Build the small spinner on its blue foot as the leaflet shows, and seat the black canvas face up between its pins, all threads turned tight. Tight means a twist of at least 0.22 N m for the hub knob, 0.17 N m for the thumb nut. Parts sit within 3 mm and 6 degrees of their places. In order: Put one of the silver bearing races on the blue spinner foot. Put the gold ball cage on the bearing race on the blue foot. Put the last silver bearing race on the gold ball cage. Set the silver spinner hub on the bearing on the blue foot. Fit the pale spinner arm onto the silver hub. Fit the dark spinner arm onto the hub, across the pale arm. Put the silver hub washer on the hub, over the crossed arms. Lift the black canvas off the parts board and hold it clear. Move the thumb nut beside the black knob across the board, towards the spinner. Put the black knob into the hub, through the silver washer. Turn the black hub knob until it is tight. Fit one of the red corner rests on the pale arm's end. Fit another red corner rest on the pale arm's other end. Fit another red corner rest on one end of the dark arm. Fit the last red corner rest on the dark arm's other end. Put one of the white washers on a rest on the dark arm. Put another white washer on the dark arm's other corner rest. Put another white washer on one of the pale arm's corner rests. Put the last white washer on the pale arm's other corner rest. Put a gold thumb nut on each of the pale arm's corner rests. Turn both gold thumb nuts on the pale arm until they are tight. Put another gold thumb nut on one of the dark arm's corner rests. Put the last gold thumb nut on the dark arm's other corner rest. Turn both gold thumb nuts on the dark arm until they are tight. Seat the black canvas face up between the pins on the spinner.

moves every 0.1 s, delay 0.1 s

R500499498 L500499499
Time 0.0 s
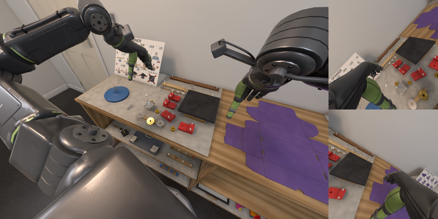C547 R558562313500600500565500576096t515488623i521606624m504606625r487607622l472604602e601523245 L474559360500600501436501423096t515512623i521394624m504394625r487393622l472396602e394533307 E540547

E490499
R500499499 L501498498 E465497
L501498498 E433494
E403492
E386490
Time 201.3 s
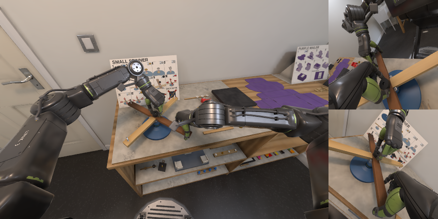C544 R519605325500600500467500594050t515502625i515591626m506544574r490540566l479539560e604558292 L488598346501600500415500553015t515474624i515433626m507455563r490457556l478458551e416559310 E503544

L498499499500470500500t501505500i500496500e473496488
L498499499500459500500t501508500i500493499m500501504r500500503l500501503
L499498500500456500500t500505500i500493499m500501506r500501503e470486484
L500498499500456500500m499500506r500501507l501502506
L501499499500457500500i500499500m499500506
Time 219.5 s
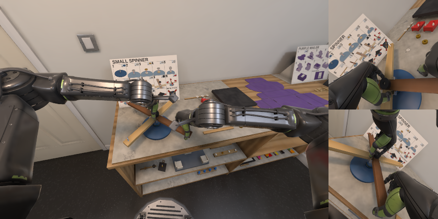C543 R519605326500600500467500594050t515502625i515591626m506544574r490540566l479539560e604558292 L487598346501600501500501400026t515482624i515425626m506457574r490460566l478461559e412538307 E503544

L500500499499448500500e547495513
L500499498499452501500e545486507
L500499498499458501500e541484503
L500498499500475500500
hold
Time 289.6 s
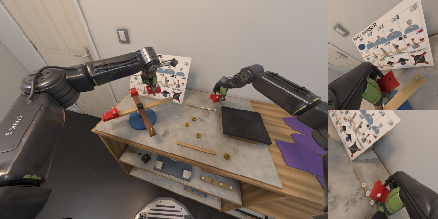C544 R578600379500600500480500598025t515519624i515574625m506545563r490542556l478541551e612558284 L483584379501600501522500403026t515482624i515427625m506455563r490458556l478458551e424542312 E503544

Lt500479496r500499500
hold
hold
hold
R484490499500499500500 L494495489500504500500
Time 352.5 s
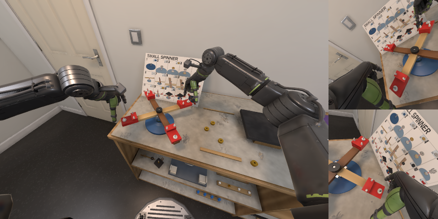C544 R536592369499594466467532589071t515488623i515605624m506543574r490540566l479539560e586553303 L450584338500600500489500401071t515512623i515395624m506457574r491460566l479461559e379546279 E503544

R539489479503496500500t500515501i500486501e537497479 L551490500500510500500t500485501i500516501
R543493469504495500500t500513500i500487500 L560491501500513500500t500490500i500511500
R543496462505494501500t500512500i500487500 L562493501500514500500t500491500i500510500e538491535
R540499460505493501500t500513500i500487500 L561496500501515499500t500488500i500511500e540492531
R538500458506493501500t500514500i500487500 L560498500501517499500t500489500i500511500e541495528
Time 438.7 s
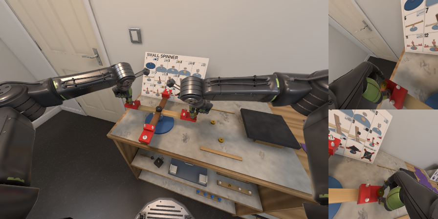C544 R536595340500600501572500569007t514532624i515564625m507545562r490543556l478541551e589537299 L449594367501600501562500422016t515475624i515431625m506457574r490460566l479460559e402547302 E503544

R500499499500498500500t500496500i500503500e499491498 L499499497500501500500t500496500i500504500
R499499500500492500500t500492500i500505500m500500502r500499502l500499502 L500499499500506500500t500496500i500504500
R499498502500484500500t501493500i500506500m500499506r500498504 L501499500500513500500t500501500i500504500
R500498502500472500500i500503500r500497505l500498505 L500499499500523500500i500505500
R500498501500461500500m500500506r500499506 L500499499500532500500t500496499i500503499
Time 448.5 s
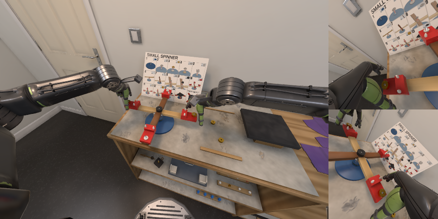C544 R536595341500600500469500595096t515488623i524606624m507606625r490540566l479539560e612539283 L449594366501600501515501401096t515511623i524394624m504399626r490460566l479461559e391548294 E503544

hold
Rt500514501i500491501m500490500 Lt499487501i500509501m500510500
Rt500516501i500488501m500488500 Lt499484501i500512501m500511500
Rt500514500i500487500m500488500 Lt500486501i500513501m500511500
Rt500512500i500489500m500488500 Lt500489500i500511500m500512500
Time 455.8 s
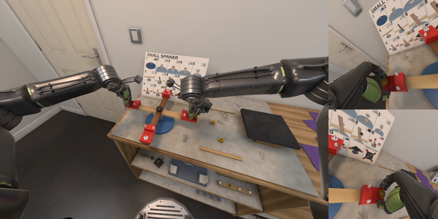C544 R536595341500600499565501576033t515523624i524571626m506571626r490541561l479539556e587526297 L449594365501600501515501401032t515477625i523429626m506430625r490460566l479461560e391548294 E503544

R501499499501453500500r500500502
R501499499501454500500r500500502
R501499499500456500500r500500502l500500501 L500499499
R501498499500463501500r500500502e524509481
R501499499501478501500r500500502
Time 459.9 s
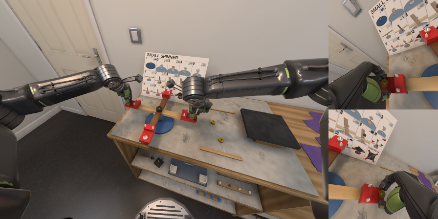C544 R535595340499600500566500575031t512523624i525569625m505570625r490541559l478541553e589526296 L450594367501600501515501401032t515477625i523430625m506430625r490460566l479461560e392548295 E503544

Rt501501501r500499505l500500503
Rr500500502l500500502
R500499498r500500502
Rt501500500
Rr500500501l501500501
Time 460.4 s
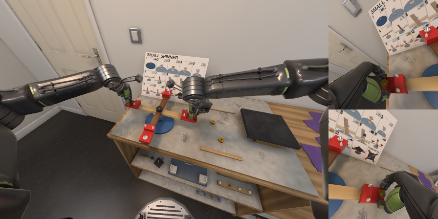C544 R535595340499600500566500575032t514523625i524571625m506570625r490540565l478540558e588526296 L450594367501600501515501401032t515477625i523430625m506430625r490460566l479461560e392548295 E503544

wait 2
Rl500499501 Lt500494500i500505500m500505500
L501499500
L501499500500501500500t500494500i500505500m500505500
L500498499500502500500t500495500i500506500m500505500
L500498499500504500500t500495500m500505500
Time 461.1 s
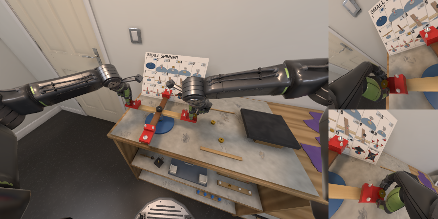C544 R535595340499600500566500575032t515523625i524571625m506570625r490540566l478539559e588526296 L450594367501600501514501401022t515471625i523435626m506435625r490460566l479461560e392548295 E503544

L501498499500507500500t500500499i500506500m500501500
L500499499500513500500t500490497i500504498m500504498r500500499l500500499
L500499498500518500500t501481494i499507497m499508496r500500497l500500497
L500499499501522500500t502473490i498510496m499511495
L500498499501525500500t501475491r500500497l501500497
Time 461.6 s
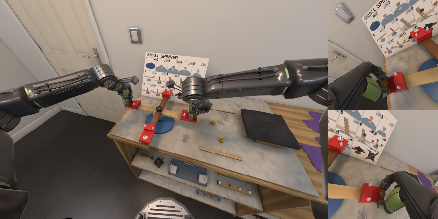C544 R535595340499600500566500575032t515523625i524571625m506570625r490540566l478539560e588526296 L450594367500600500495500400017t516469624i524438625m506437625r490460565l479461559e389549293 E503544

L500498499500526500500i498512496m500511495r500500497l501499498
L500498499500526500500r500500497l501499498
L500499499500526500500r500500497l500500498e499502499
L500499499500526500500
L500498499500526500500t500477491r500499497l500500498
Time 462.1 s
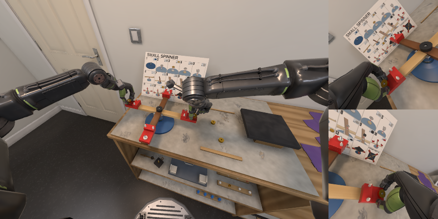C544 R535595340499600500566500575032t515523625i524571625m506570625r490540566l478539560e588526296 L450594367500600500449500414015t517468624i524438625m506437625r490460560l479460555e387552290 E503544

L500499499500526500500
L500499499501526500500
L501499499501527500500t498477492r499499498l500499498
L501498499500527500500
L501499499500526500500
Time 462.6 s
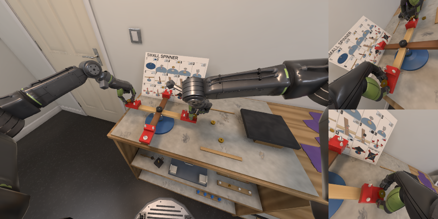C544 R535595340499600500566500575032t515523625i524571625m506570625r490540566l478539560e588526296 L450594367501600501415501448015t517468624i524438625m506437625r490459557l479460552e389555293 E503544

L501499499500524501500r500498499l500499499e516500514
L501499498500521501500
L501498498501513500500
hold
Lt495477491m500510496
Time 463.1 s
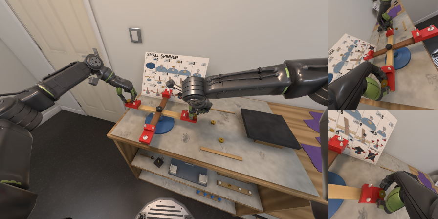C544 R535595340499600500566500575032t515523625i524571625m506570625r490540566l478539560e588526296 L450594367501600500401501484015t518468624i523438625m506438625r490457556l478458551e396556298 E503544

hold
Lt496482494i499509497m500507497
Lt498494498i500503499m500503499
Lt500501500i500499500m500499500
L501499499500500500500t500503500i500497500m500497500
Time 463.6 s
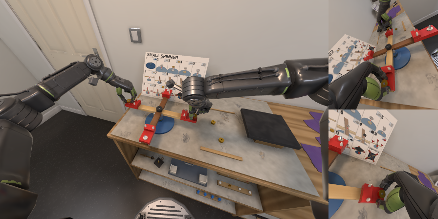C544 R535595340499600500566500575032t515523625i524571625m506570625r490540566l478539560e589526296 L450594367501600501401501484016t518469624i524437625m506438625r490457556l478458550e396556298 E503544

L501499499500498500500t500505500i500495500m500495500
L501498499500493500500t498508500i500493500m500492500r500502504l500502504
L500498499500486500500t497506500i500495500m500495500l500501503
L500498499500475501500t497503500r500502507l501502505
L500499499500466501500r500500504
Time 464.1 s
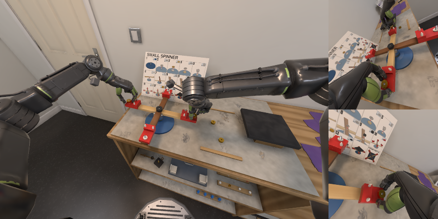C544 R535595340499600500566500575032t515523625i524571625m506570625r490540566l478539560e588526296 L450594367501600500404501473032t517477625i524430626m506430625r490459559l478460553e394555297 E503544

L500498499500460500500r500500502l500500502e483489483
L501499498500458499500r500500502l500500502
L502498499500458499500r500500502
L502499499500458500500r500500502e501497501
L501498499500458500500r500500502l500500502
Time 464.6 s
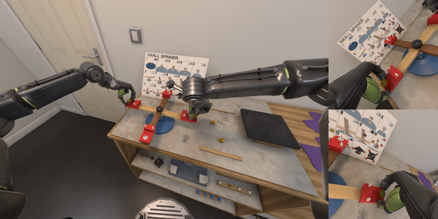C543 R535595340499600500566500575032t515523625i524571625m506570625r490540566l478539560e589526296 L450594367500600500446500416033t516477625i524430626m506430625r490459564l478461557e387551290 E503544

L502499499500459500500
L501498500501467500500r500501501
L501498500501483500500l501500501
hold
hold
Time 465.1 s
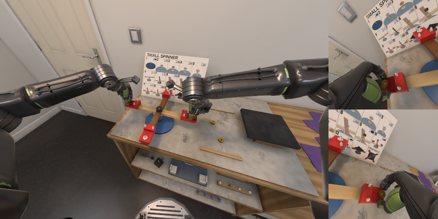C544 R535595340499600500566500575032t515523625i524571625m506570625r490540566l478539560e588526296 L450594367501600501504501400033t516477625i524430626m506430625r490460566l478461559e390550293 E503544

hold
hold
Lt499494500i500505500m500504500
L501500499
L501500499499501500500t500494500i500506500m500504500
Lt500495500i500506500m500505500
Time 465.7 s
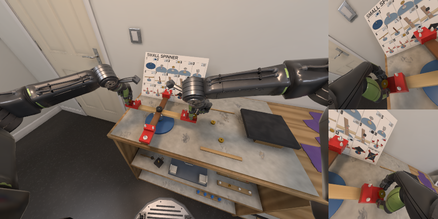C544 R535595340499600500566500575032t515523625i524571625m506570625r490540566l478539560e588526296 L450594367501600501504501400024t515472625i524434626m506433625r490460566l479461560e390550294 E503544

L501498499500504500500t500495500i500506500
L501498499501509500500t500500499i500501499m500505500
L500499498500515500500t500498499i500503499m500501500
L500499498500520500500t501488497i499507498m500503499r500500499l500500499
L501499499500525500500t501480494i498511497m500506497r500500497l500500497
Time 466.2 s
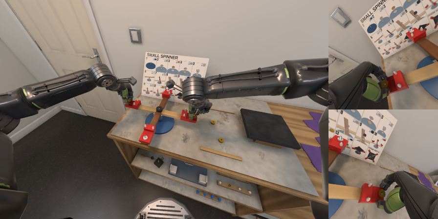C544 R535595340499600500566500575032t515523625i524571625m506570625r490540566l478539560e588526296 L450594367500600500486500401019t515471624i524437625m506438625r490460566l479461560e389551292 E503544

L501499499500527500500m500507497
L501498499500528500500t499482494i498511497r500500497l501500497
L501498498500529500500t498480493i498512496m500508496r500500497l501499498
L501499498501530500500t496478492i498514496m500509496l501499498
L501499499501529500500t495477491i498514495r500500497l500500498
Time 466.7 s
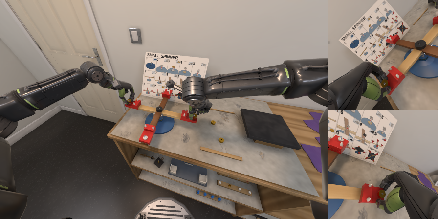C544 R535595340499600500566500575032t515523625i524571625m506570625r490540566l478539560e588526296 L450594367500600500440500420015t520468624i524438626m506439624r490460561l479460556e387553290 E503544

L501499499500527500500t494477491l500500498
L501499499500523500500t493477491r500499497l500500498
L501499499500514500500
L501498498t491477491l500499498
hold
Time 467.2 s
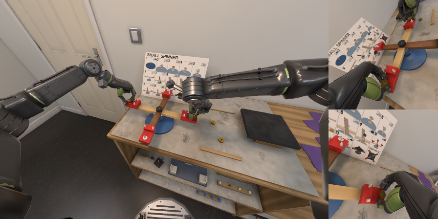C544 R535595340499600500566500575032t515523625i524571625m506570625r490540566l478539560e588526296 L450594367501600500415501448014t521468624i524437626m506439624r490459558l479460553e390556293 E503544

Lt490478491r499499499
hold
Lt489478491r500499499l500499499
L500499499
L499499499
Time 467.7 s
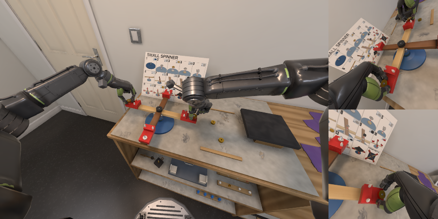C544 R535595340499600500566500575032t515523625i524571625m506570625r490540566l478539560e588526296 L450594367501600500415500448014t519467624i524439625m506437625r490458557l478458551e390556293 E503544

Li498511496m500512495r499499499
hold
Lt490479492
hold
Lt494489497i499505499m500506498
Lt501500500i500499500m500501500
L499499499500500501500t500502500i500498500m500498500
Lt499504500i500496500m500496500
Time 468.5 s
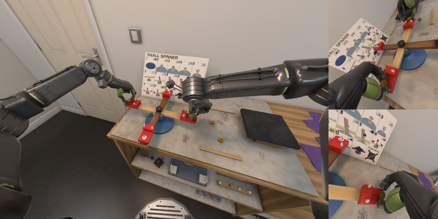C544 R535595340499600500566500575032t515523625i524571625m506570625r490540566l478539560e588526296 L449594367501600500415500448016t520468624i525438626m505436625r489457556l478458551e390556293 E503544

L501498499500495500500t497508500i500492500m501493500r500501502l500501501
L501498500501487500500t497508500i499492500m501493500r500502506l501503503e496495497
L501498501501477500500m501497500r500501505l500501504
L501498500500467500500i499499500l501502504
L501498499500460500500m500502500r500500502l501501505
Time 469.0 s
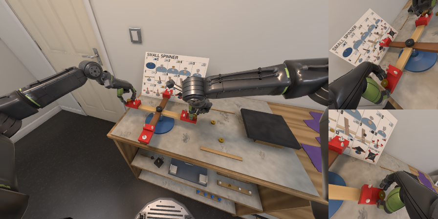C544 R535595340499600500566500575032t515523625i524571625m506570625r490540566l478539560e589526296 L449594368500600500431500427033t516476624i524429626m506428625r490459561l478460554e388554291 E503544

L502498499500458500500t499500500r500500502l501501504e502502503
Re500501501 L502498499500457500500r500500502e509514510
L502499499500455500500r500500502l500500502e516515515
L502499500500454500500r500500502
L502499500501465500500
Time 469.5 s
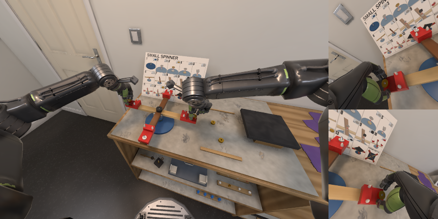C544 R535596340499600500566500575032t515523625i524571625m506570625r490540566l478539560e589527296 L449595368501600500505500400032t515477624i524430626m506430625r490459564l479461559e390557294 E503544

L501499499500484501500r500500501
Lr500501501
L500499498500500500500
L500499499
Lt500499500i500502500m500501500
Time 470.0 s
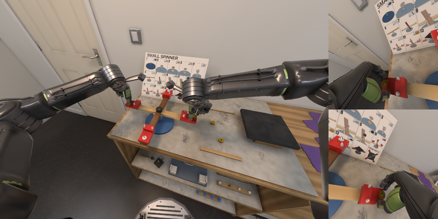C544 R535596340499600500566500575032t515523625i524571625m506570625r490540566l478539560e588527296 L450595368500600501528501404032t515477624i524430626m506430625r490460566l478461560e395558298 E503544

L501499499t500495500i500506500m500505500
Lm500505500
Lt500496500i500506500m500505500
L500499498500501500500t500496500i500506500m500505500
L500499498500503500500t500496500i500506500m500505500
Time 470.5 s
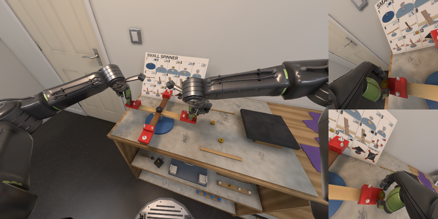C544 R535596340499600500566500575032t515523625i524571625m506570625r490540566l478539560e588527296 L449595368500600501527501404021t515472624i524436626m506435625r490460566l478461560e395558298 E503544

L501499499500506500500t500501500i499501500m500505500
L501499499500511500500t500494498i499504498m500503498
L501500499500517500500t501484495i498507497m500506497r500500497l501499498
L501500498500522500500t501478493i498510497m500508496
L500499499500526500500r500500497l501500497
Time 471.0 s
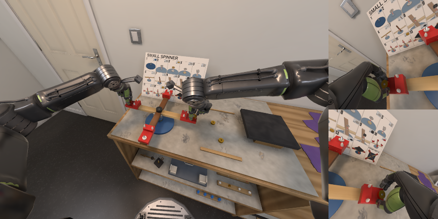C544 R535596340499600500566500575032t515523625i524571625m506570625r490540566l478539560e588527296 L450595368500600500506500400017t517470624i523439625m506438625r490460564l479461559e392558295 E503544

L500498499500527500500t499480493i499512496m500509496r500500497l501500497
L500498499500527500500t497478492i498515495m500510496
L501499498500528500500t494478492r500500497l500500498
L501499498500528500500t492478492m500507497r500499497l500500498e496500496
L501499498500528500500l500500498
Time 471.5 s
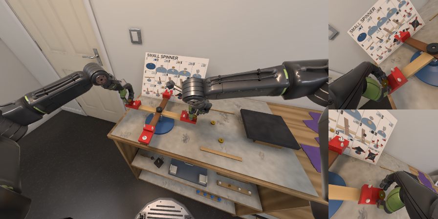C544 R535596340499600500566500575032t515523625i524571625m506570625r490540566l478539560e589526296 L449595368500600500458500409015t521469624i523437626m506442624r490460560l479461555e388559291 E503544

L502499498500528500500
L502499498500524500500t493478492i499517494m500503498r500499498l500499498
L502499498500517500500
L502499498500512500500t490479492r500499498
L501498498500499500500
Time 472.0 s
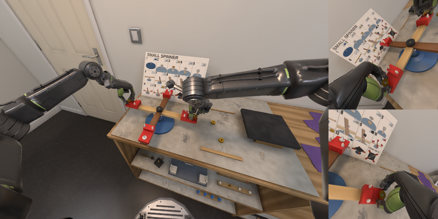C544 R535595340499600500566500575032t515523625i524571625m506570625r490540566l478539560e589526296 L449594368501600500426501433013t522468624i525436626m506443624r490459557l478460552e389560292 E503544

Lt489479492m500502499r500499499l500499499
hold
Lt488480492r500499499
hold
L501499499t491483494i497515495
Lt496493498i498506498m500501499
Lt500501500i500499500m500499500
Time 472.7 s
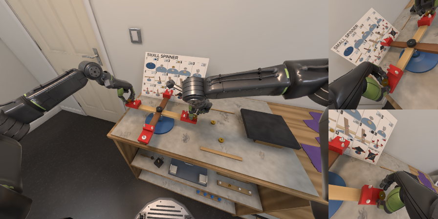C544 R535595340499600500566500575032t515523625i524571625m506570625r490540566l478539560e589526296 L449594368501600500428501431013t520468624i526436626m505443624r490457556l478459551e389560291 E503544

Lt500503500i500497500m500497500
Lt499505500i500496500m500495501
Lt497509500i499492499m501488501r500501502l500501503
Lt496508500i499494499m501487501r500502506
Lt496504500i499498499r500501504l501502506
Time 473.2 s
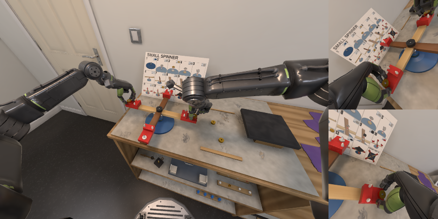C544 R535595340499600500566500575032t515523625i524571625m506570625r490540566l478539560e589526296 L449594368501600500428500431029t519475624i525429626m505434625r490458557l478459552e389560292 E503544

Li499501500m501497501r500501507
Lt498499500m501501500l500500503
Lr500501504l500500502
L501497499m500501500r500500502l500500502
L501495499
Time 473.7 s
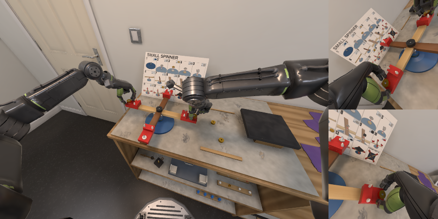C544 R535595340499600500566500575032t515523625i524571625m506570625r490540566l478539560e589526296 L449594368501600500427500431033t515477624i524429626m507429625r490460565l478461558e389560292 E503544

L501486499
L501476499
L501478498
L501486498
L501494499
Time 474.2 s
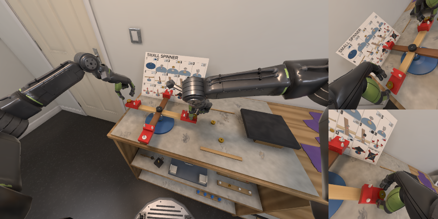C544 R535595340499600500566500575032t515523625i524571625m506570625r490540566l478539560e588526296 L449586368501600500427501431033t515477624i524429626m506429625r490460566l478461559e389557293 E503544

hold
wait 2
Lt500503501i500497501m500502499
Lt500512502i498486502m499514490
Lt500524502i495476501m499526471
Lt500528499i495473498m500523459
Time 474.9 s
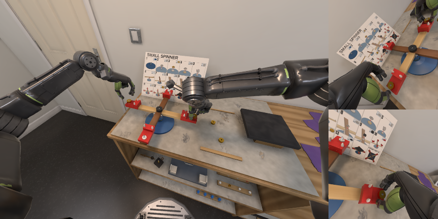C544 R535595340499600500566500575032t515523625i524571625m506570625r490540566l478539560e589526296 L449585368501600500427500431037t515481625i524424627m506434622r490460566l478461559e390557293 E503544

Lt500523497i494480496m501512463
Li495489497m501501480
Lm500500492
Lm500500497
Rm500501500 Lt500497501i500503501
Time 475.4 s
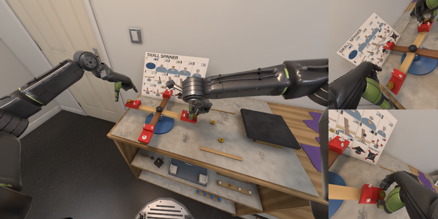C544 R535595340499600500566500575032t515523625i524571625m506570625r490540566l478539560e589526296 L449585368501600500427500431071t515512623i515395624m506456576r490460566l478461559e390557293 E503544

R501497499 Lt500485501i500512501
R501495499 Lt500485501i500512501
R501486499 Lt500488500i500511500
R501476500500499500500 L502498498t500490500i500510500
R505474511500490500500 L514494494t500487500i500511500
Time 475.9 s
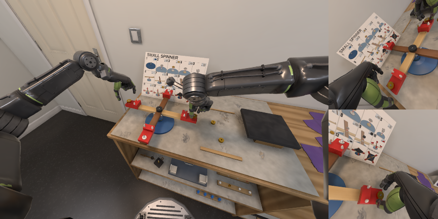C544 R535591340499600500566500575033t515523625i524571625m506571625r490540566l478539560e589525296 L449585368501600500428500431048t515496624i515410626m506457575r490460566l478461559e389557293 E503544

R511477526500478500500 L530489488500501500500t500487500i500511500
R515482534500470500500e525504486 L546485483500503501500t500489500i500511500
R515486534501466500500e524507487 L556484479500503501500t500500499i500502500e519489516
R514489534501464500500e522511489 L560486476500504500500t501493499i501509499m500500498r500500499l501500499e523489518
R513493534500464500500 L560488476501504500500t500498500i500504500m500500499r500500501l501500501e527491519
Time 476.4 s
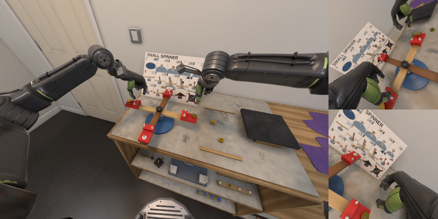C544 R541581355500600500524501597033t515523625i524571625m506571625r490540566l478539560e598525289 L470579360500600500425500434027t515483624i515424626m506457574r490460566l478461559e395554298 E503544

R513497535501465500500 L561492476500504500500m500500501e533492521
R514501536501468501500 L560495477500504500500t500497500i500504499m500500501r499500500l500500501e536492520
R512506531501477501500 L560498477500504500500t500499500i499500500
R509510524501487500500 L560501476500505499500
R505507513501494500500 L559504476500505499500
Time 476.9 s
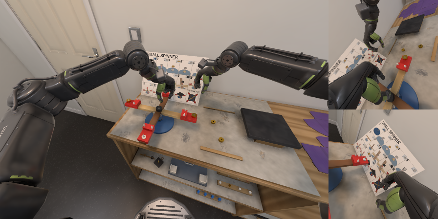C544 R548581374500600499470501595033t515523625i524571625m506571625r490540566l478539560e602533290 L504576348499600500420500440020t515478624i515429625m506457574r490460566l479461560e413548308 E503544

R501503504 L558509476500505500500
L559512476500504500500e547499510
L558515476501504499500
L556520478501504499500
L553526479500504500500
